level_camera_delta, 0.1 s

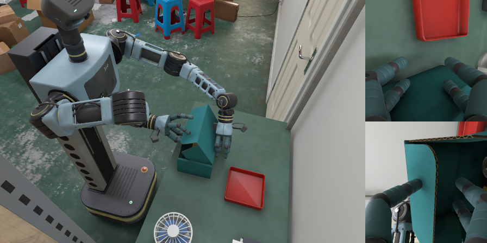R 32 723 572, 96 4 -26, -4 100 0, 45, tips 19 -12 129, 19 49 132, -19 49 133, -19 -63 130. L 183 836 548, -3 80 -60, -32 -57 -76, 50, tips 19 33 131, 19 -33 131, -19 -32 132, -19 33 130. Base. Camera 911, 1 76 65, 100 -1 0

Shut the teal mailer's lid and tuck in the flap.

R502505499503500509499t500502500i500502499m500501500r500498500 L500500500500500500501i500500500m500500499r500500500 B500500500
